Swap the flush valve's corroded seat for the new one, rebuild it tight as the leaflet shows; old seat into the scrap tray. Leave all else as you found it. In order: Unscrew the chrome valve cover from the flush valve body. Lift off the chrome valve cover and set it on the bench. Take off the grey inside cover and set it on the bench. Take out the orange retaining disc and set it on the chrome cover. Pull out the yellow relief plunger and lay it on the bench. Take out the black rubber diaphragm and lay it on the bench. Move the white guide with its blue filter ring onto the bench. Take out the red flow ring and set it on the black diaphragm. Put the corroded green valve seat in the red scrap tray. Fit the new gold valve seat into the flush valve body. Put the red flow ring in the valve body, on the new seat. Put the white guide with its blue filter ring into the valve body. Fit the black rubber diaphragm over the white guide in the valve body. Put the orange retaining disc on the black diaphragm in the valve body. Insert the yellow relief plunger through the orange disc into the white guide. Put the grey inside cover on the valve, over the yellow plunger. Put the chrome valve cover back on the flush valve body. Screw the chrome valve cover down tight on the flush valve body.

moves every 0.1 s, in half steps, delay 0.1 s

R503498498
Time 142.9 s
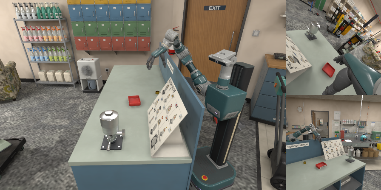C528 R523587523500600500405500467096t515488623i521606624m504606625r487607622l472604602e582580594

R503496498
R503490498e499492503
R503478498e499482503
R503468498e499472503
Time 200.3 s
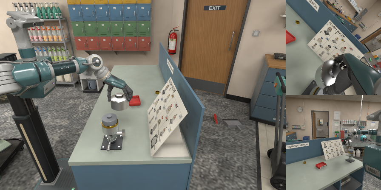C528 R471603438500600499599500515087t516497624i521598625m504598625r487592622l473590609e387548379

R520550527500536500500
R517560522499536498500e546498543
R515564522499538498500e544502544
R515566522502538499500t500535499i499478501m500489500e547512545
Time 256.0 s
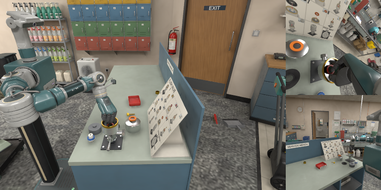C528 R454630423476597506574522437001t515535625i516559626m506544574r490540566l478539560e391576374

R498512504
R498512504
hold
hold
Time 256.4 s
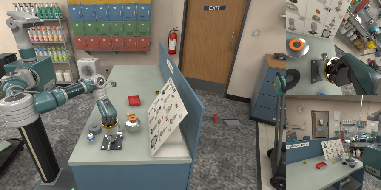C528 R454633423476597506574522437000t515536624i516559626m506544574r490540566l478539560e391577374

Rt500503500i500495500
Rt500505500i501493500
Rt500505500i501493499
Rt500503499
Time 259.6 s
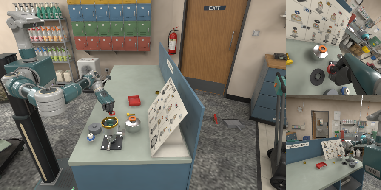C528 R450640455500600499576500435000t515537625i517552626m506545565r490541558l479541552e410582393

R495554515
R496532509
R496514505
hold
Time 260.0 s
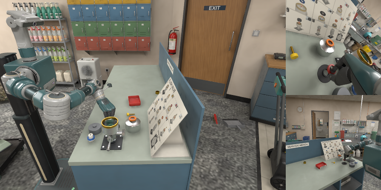C528 R450650457500600499576500435000t515537625i517552626m506545565r490541558l479541552e411587395

hold
R499506503499500503500
R499512503e503498505
R499518503498500504500
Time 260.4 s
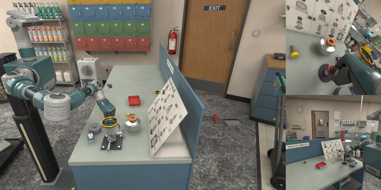C528 R450652457499600499576501435000t515537625i517552626m506545565r490541558l479541552e411587396

R498520501498500504500
R497524502497500506500
R497522502496500505500
R498520504498500504500
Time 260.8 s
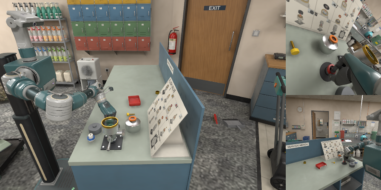C528 R450657457495600497576502435000t515537625i517552626m506545565r490541558l479541552e412589398

R499516503498500504500t502508498i500497499r500501500
R498508501t501503499i500499500
Rt500499500i500501500r500499500
Rt500499500i500501500r500499500
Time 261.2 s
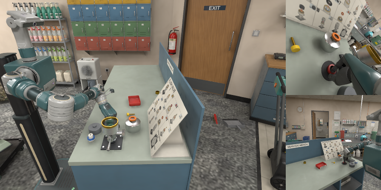C528 R450659457493600496576503435000t515536625i517553626m506545565r490542558l479541552e412590398

Rt500498500i500502501
Rt500498500i499504501
Rt500495499i499509500m500500502r500500501l500500501
Rt500497500m500499505r500500502
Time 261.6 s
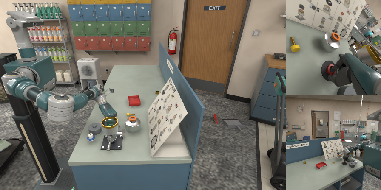C528 R449659457493600496576503435003t515532625i516556627m506545565r490541558l478541552e412590398

Rt500500499i499505499m500500504r500501504l500498505
Rt500503500i499502500m500499506r500499505
Rm500499504r500499505l500500503
Ri500499500m500499504l501500502
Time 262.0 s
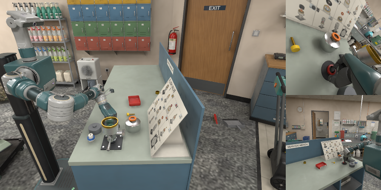C528 R449659457493600496576503435004t515533624i515561626m506543572r490540563l478539557e412590398

Rm500500502r500500502
Rl500500502
Rr500500501
Rl500500501
R498490501
R498476501t500501500i500499500
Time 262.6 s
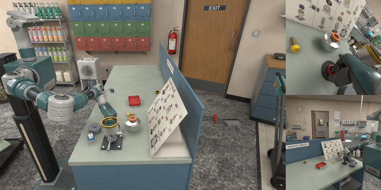C528 R449658457493600496576503435003t515533625i516560626m506543574r490540566l478539559e412590398

R499458498t500502500
R500442496501500502500i500499500
R501430486501500506500e490458478
R504420475502500511500
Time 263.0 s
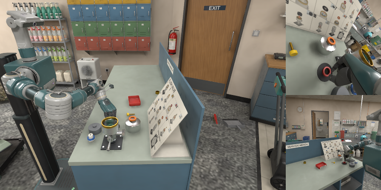C528 R450647456491600497576505435001t515535625i516559626m506543574r490540566l478539559e411584395

R504410467503500512500
R506408462504498514500
R507412452504498514500
R508422442505500516500e464452461
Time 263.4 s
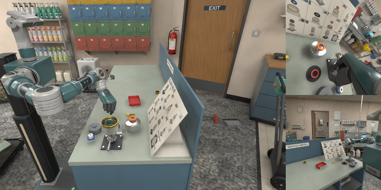C528 R451628447481598500576514436001t515535625i516559626m506543574r490540566l478539559e406575388

R511446427505500516500e458454459
R512470417505498516500e453476455
R511496420504498514500e458498459
R509510432504500511500e469510470
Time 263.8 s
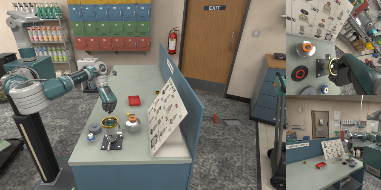C528 R453620430470595504574526438001t515535625i516559626m506543574r490540566l478539559e396569379

R506510455501500506500
R501508474499500503500
R498504489
hold
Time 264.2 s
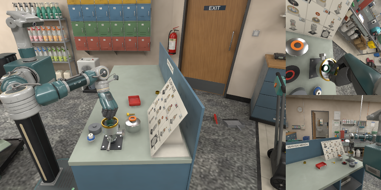C528 R454622423467594505573529438001t515535625i516559626m506543574r490540566l478539559e393571376

R498498501500500500500
hold
R498500504
R498510504
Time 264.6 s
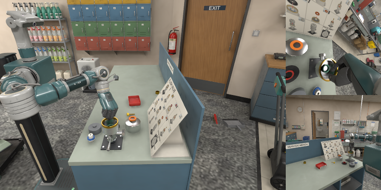C528 R454622423467594505573529438001t515535625i516559626m506543574r490540566l478539559e393571376

R498522504
R499530503
R499532503
R498530504
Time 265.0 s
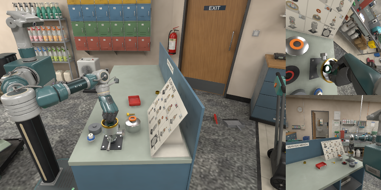C528 R454628423467594505573529438001t515535625i516559626m506543574r490540566l478539559e394573376

R498528504
R498522504
R498518504
R498514504
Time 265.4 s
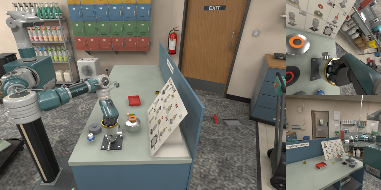C528 R454633423467594505573529438001t515535625i516559626m506543574r490540566l478539559e394575376

R497512502
R497508502
hold
Ri500496500
Ri501494500
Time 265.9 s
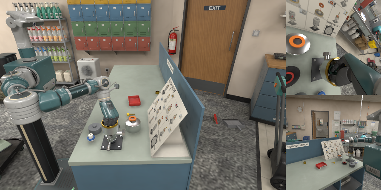C528 R454635423467594505573529438000t515536624i516558626m506543574r490540566l478539559e394576376

Ri501494500
Rt501503499i501497499
Rt501508498i501493497m500500499r500501499l501500499
Rt502513495i502488494m500500497r500500497l501500497
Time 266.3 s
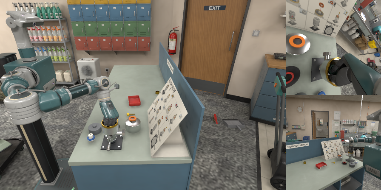C528 R454635423467594505573528438000t514536624i517553626m506543574r490540565l478539559e394576376

Rt502515495i502489494m500500497
Rm500500497r500500497l501500497
Ri502489495m500500497r500500497
Rm500500497l500500498
